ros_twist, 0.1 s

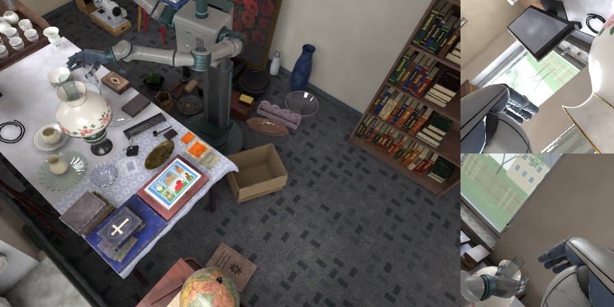R 422 -222 1428, 34 0 -94, 94 0 34, 93, tips 15 -10 122, 21 103 119, 4 105 123, -13 105 119, -28 101 98. L 679 -245 1213, 100 -3 -2, 3 100 5, 80, tips 15 0 122, 21 -95 122, 4 -95 123, -12 -96 120, -28 -95 102. Camera 1319 809 2258, -48 -23 -84, -48 88 4

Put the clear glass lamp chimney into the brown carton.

right_twist: {linear: {x: 0.000, y: 0.000, z: 0.000}, angular: {x: 0.00, y: 0.00, z: 0.00}}
right_gripper: {position: 0.093}
right_thumb: {thumb_x: 0.000, thumb_y: 0.000, thumb_z: 0.000}
right_index: {index_x: 0.000, index_y: 0.000, index_z: 0.000}
right_middle: {middle_x: 0.000, middle_y: 0.000, middle_z: 0.000}
right_ring: {ring_x: 0.000, ring_y: 0.000, ring_z: 0.000}
right_little: {little_x: 0.000, little_y: 0.000, little_z: 0.000}
left_twist: {linear: {x: 0.000, y: 0.000, z: 0.000}, angular: {x: 0.00, y: 0.00, z: 0.00}}
left_gripper: {position: 0.080}
left_thumb: {thumb_x: 0.000, thumb_y: 0.000, thumb_z: 0.000}
left_index: {index_x: 0.000, index_y: 0.000, index_z: 0.000}
left_middle: {middle_x: 0.000, middle_y: 0.000, middle_z: 0.000}
left_ring: {ring_x: 0.000, ring_y: 0.000, ring_z: 0.000}
left_little: {little_x: 0.000, little_y: 0.000, little_z: 0.000}
